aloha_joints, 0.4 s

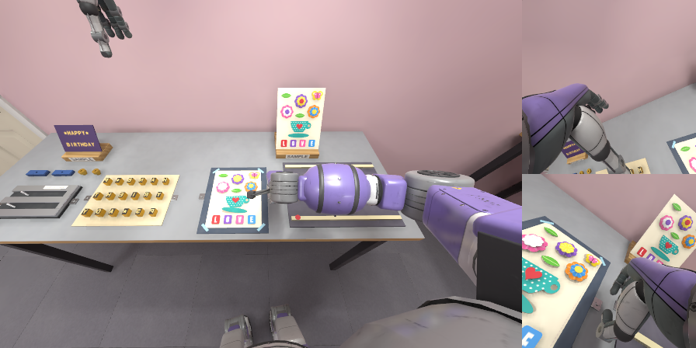R joints 54 41 -82 113 13 -79 88, 413 -120 55, 1 0 -100, 98 -19 1, 16, tips 17 24 106, 17 69 108, 6 43 74, -10 40 66. L joints 100 34 -49 85 58 -103 36, 552 182 492, 0 0 -100, -100 0 0, 96, tips 15 12 123, 21 -106 124, 4 -106 125, -13 -107 122. Torso joints 532. Base. Head -11 52. Camera 87 -15 595, 61 -12 -78, -20 -98 0
[1.739, 0.585, -0.859, 1.478, 1.009, -1.796, 0.637, 1.00, 0.015, 0.012, 0.123, 0.021, -0.106, 0.124, 0.004, -0.106, 0.125, -0.013, -0.107, 0.122, 0.950, 0.722, -1.426, 1.966, 0.229, -1.384, 1.540, 0.17, 0.017, 0.024, 0.106, 0.017, 0.069, 0.108, 0.006, 0.043, 0.074, -0.010, 0.040, 0.066, 0.532, 0.000, 0.000, 0.000, -0.198, 0.899]

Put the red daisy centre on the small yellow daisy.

[1.735, 0.585, -0.861, 1.476, 1.008, -1.794, 0.635, 1.00, 0.015, 0.012, 0.123, 0.021, -0.106, 0.124, 0.004, -0.106, 0.125, -0.013, -0.107, 0.122, 0.822, 0.971, -1.467, 2.181, 0.106, -1.329, 1.624, 0.18, 0.016, 0.025, 0.107, 0.017, 0.069, 0.108, 0.006, 0.043, 0.074, -0.010, 0.040, 0.066, 0.533, 0.000, 0.000, 0.000, -0.198, 0.899]
